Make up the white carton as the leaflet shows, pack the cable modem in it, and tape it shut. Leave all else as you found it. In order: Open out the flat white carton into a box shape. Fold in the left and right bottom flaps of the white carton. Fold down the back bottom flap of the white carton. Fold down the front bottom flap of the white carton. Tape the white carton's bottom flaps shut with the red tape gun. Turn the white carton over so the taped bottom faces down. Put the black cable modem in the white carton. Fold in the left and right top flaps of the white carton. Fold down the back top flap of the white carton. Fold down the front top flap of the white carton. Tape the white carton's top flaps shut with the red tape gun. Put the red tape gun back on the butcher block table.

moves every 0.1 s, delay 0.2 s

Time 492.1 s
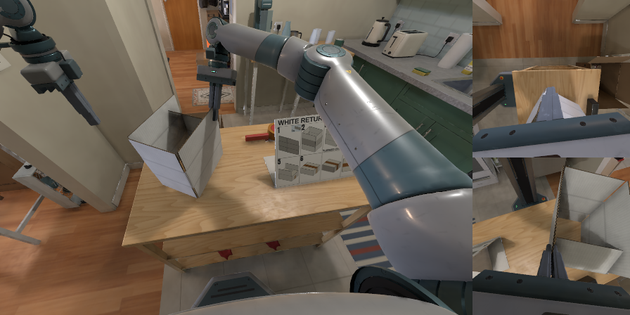C549 R479597382485589458406500534003e549542349 L393574353500600501470499596000e352529281 E492548

L500483493
hold
R502500500501501499500 L504499500
R502482500503507497500 L519506503
R501461501506513494500 L537512505
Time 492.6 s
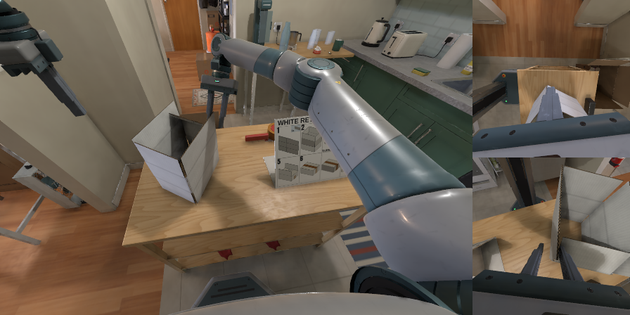C549 R479602383483588455406499534040e548545350 L393566350500600501467499594000e352524279 E492548

R501443501508519492500 L552517506
R499439502510524490500e506453494 L559518506e522500532
R493452503514534486500e503452492 L561520506e524500533
R487468505518544482500e496453490 L560521506e526500534
R482482507521551479500e484456487 L560521507e528501535
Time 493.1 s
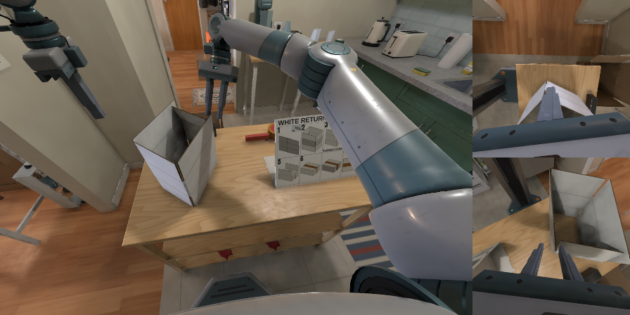C549 R479587384484593467415504553040e553531348 L408571352499600501467499594000e358524288 E492548

R482489507521552479500e472460486 L557520507
R487492505516540485500 L543515504
L526508502
hold
R501499499502503499500
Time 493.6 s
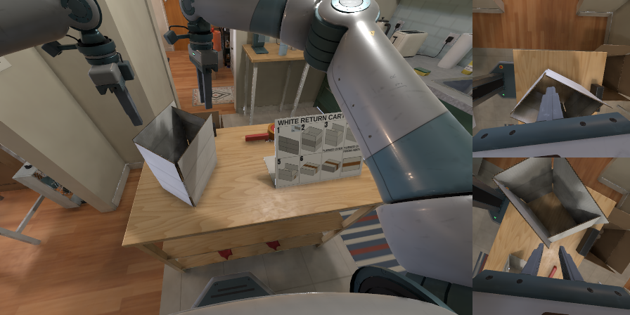C549 R473580387497600496459503591040e548518344 L427579355499600501467499594000e366524297 E492548

hold
hold
R501499499
hold
hold
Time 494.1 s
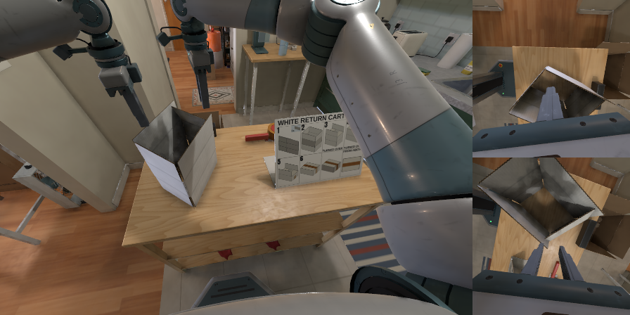C549 R472580387500600500467500594040e546516343 L430580355500600501467499594000e367524299 E492548

R490504480500498500460 L497510492499497500500
R480510464500497500500 L493521485499495500500
R475521457500496500500 L493532485499495500500
R478532463e490512503 L495538489
R487545476499498500500e493521506 L498541494
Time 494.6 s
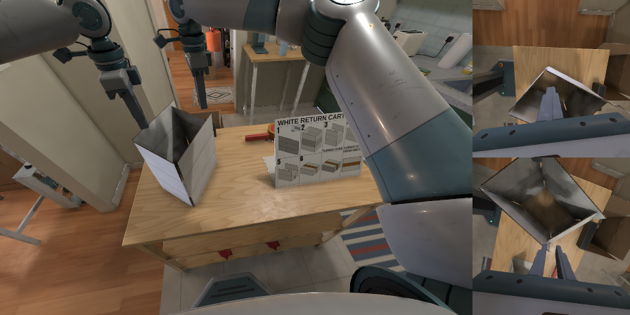C549 R468582381500600500465500594000e545516343 L428583353500600500464500593000e364527297 E492548

R496556488e496528508 L500542498
R501562495 L502543499
R503563498 L501543499
R504558503 L501543498e498522503
R507549511 L499542497e498521502
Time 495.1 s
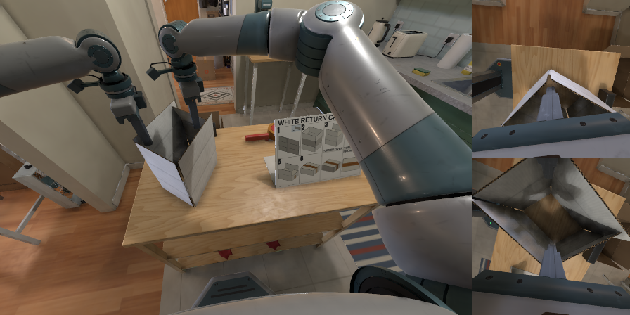C549 R464601374500600499463501593000e544526346 L427599352500600500463500593000e362535297 E492548

R513533525 L497538497e497519500
R519519537500499500500 L493533495500499500500e495517497
R524507540501497500500 L489521495500497500500
R526502536501494500500 L486511494500494500500
R525500530501492500500 L487504494500492500500
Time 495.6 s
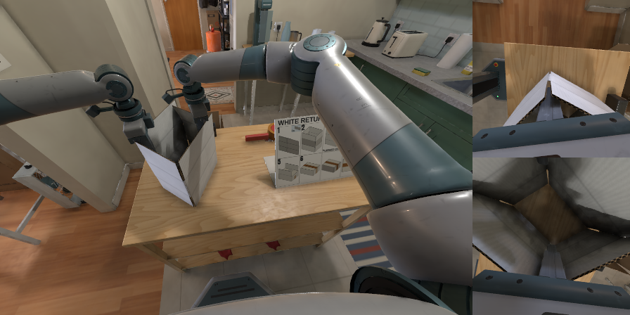C549 R468616382500600499462501593000e545536348 L426615351500600499462501593000e361542296 E492548

R523499527500491500500 L489501495500491500500
R520499525500490500500 L491500496500490500500
R517499524500490500500 L493500496500490500500
R515499522500490500500 L493500492500490500500
R514499519500490500500e496506500 L492500487500490500500
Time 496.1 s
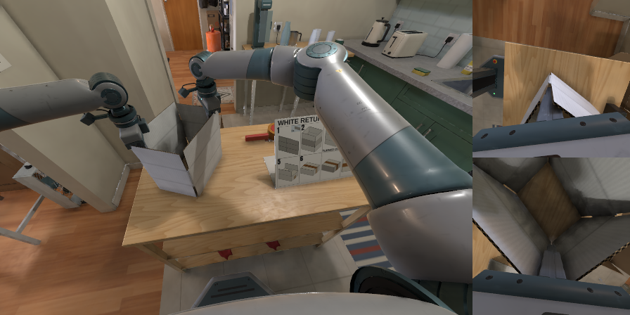C549 R476617393500600499454501589000e548538349 L421617350500600500454500589000e358543294 E492548

R513499517500490500500e494504500 L491500484500490500500
R511499515500491500500 L492500483500490500500
R508499511500493500500 L494500486
R504498505501497500500 L499499493
R490494492501504500500 L513495506499503500500
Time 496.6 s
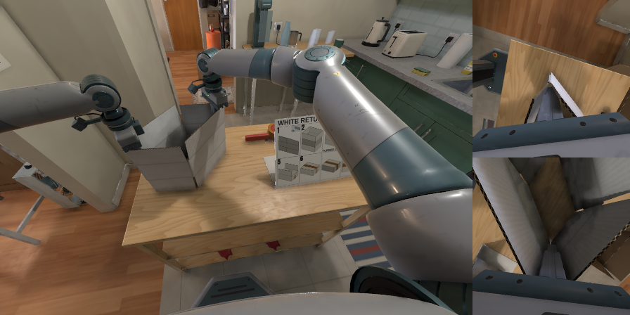C549 R480617401500600499442501582000e547539349 L419617346500600500442500582000e355543290 E492548

R477486480501510500500 L527487518499509500500
R473470477501510500500 L530470521500510500500
R477455480500507500500 L526453518500507500500e523476523
R486443487e485470492 L516440510e517469512
R491436491e485468491 L511433505e513466506
